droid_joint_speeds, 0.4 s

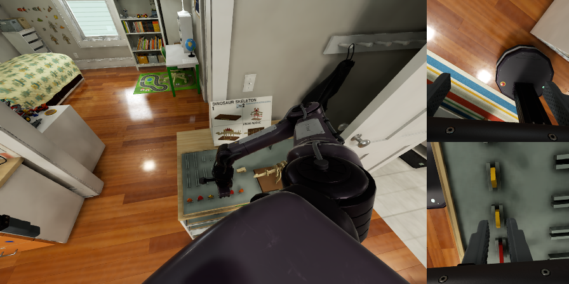R joints 61 66 -104 114 -55 -27 71, 312 -270 877, 0 0 -100, 87 -50 0, 20. L joints 146 53 -135 117 -80 29 144, 420 276 1220, 0 0 -100, 0 -100 0, 110. Torso joints 879. Base. Head -40 48. Camera 115 -51 1588, 51 -43 -75, -64 -77 0

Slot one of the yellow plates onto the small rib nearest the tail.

[-0.07, -0.05, -0.02, -0.10, 0.10, -0.01, -0.06, 0.82, 0.00, 0.00, 0.00, 0.00, 0.00, 0.00, 0.00, 0.00, 0.000, 0.000, 0.000, 0.000, 0.00, 0.00]
